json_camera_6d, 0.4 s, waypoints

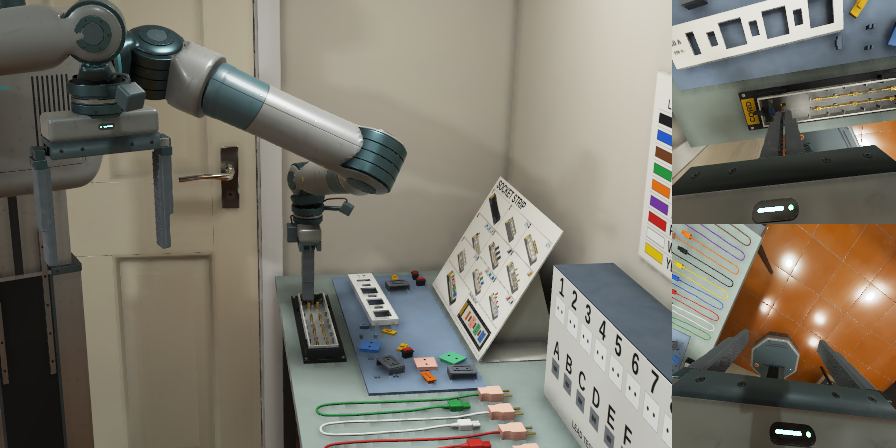R -277 26 1158, -1 95 30, -87 14 -47, 128. L -61 151 2070, -1 95 30, 11 30 -95, 5. Base. Camera 803, 1 -96 -30
{"right": {"position": [-0.277, 0.026, 1.158], "rotation": [0.494, 0.262, -0.829, -0.869, 0.141, -0.474], "gripper": 0.128}, "left": {"position": [-0.061, 0.151, 2.070], "rotation": [0.994, -0.025, 0.108, 0.110, 0.296, -0.949], "gripper": 0.005}, "base": [0.000, 0.000, 0.000]}

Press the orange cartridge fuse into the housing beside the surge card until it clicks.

{"right": {"position": [-0.277, 0.026, 1.158], "rotation": [0.494, 0.262, -0.829, -0.869, 0.140, -0.474], "gripper": 0.128}, "left": {"position": [-0.056, 0.153, 2.045], "rotation": [0.976, 0.147, 0.159, 0.110, 0.294, -0.950], "gripper": 0.007}, "base": [0.000, 0.000, 0.001]}
